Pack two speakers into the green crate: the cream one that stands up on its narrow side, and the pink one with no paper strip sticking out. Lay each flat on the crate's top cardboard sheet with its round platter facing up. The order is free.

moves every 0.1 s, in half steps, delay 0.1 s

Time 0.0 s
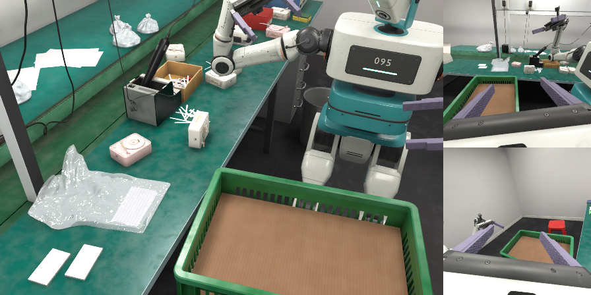C538 R539598521539519410414541471128e504659592 L616637462409529528524483596128e713675475

hold
R496504494
R489510487
R476520473
R464532458
R451540447
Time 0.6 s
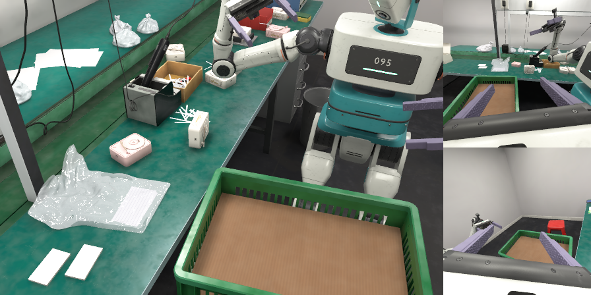C538 R535601516539519410414541471128e505661592 L616637462408529528524483596128e713675475

R441548441
R435552440
R433554440
R431558444506504502500
R427560448512510503500
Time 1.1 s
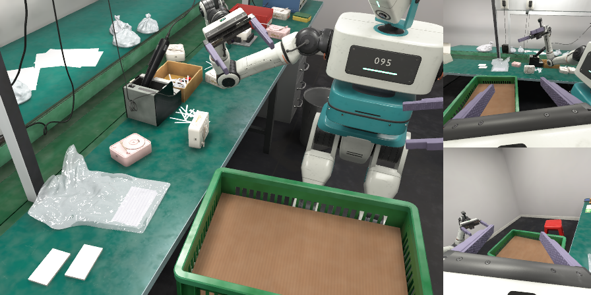C538 R516617499539521410413541472128e508670588 L616637462409529528524483596128e713675475

R423560454518514503500
R422562462524518505500
R422560470528520506500
R425558478530522506500
R423556484530522506500
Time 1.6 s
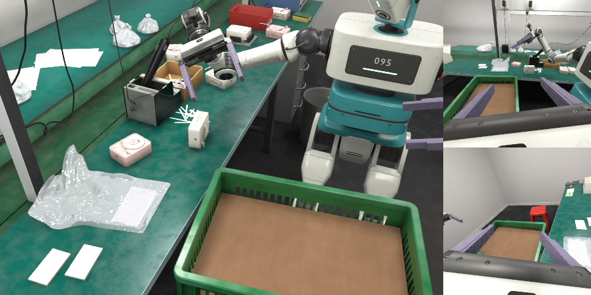C538 R498632489526540412409542492128e505663591 L616637462408529528524483596128e713675475

R421556492530522506500
R422554500530520506500e486446509
R422554508530520506500e488452501
R421554516528522506500
R421552524528522506500
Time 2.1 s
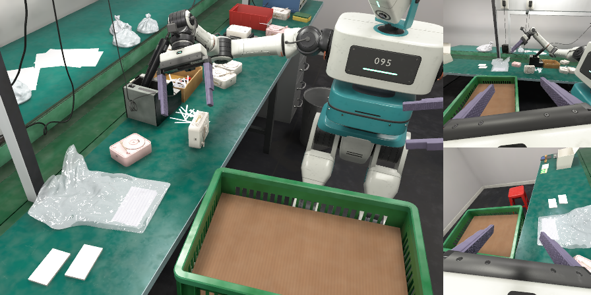C538 R476648489508565424409535520128e501649593 L616637462408529528524483596128e713675475

R424550532530520506500
R426548540530520506500
R428546546530520506500
R431542554530520506500
R433540560530520506500
